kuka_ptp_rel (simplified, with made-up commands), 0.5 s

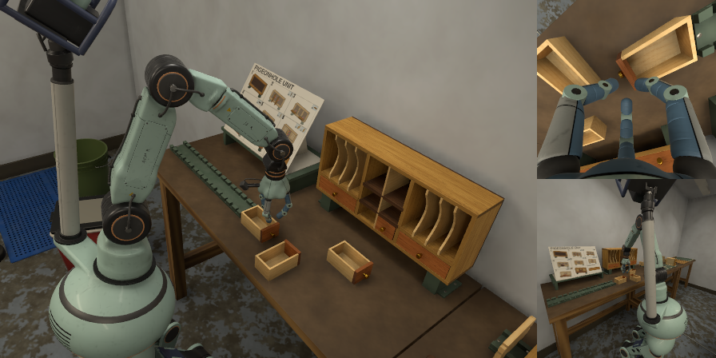R joints 27 8 116 6 47 -50, 347 -181 102, 0 0 -100, 95 32 0, 27, tips 0 -21 147, 19 11 147, -19 11 146. Torso joints 230. Base. Camera -446 -825 943, 63 53 -57, 67 -74 6

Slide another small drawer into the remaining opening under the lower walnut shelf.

PTP_REL {A1 -0.53, A2 5.11, A3 2.58, A4 1.56, A5 -7.61, A6 -2.00}
GRIP(27.0)
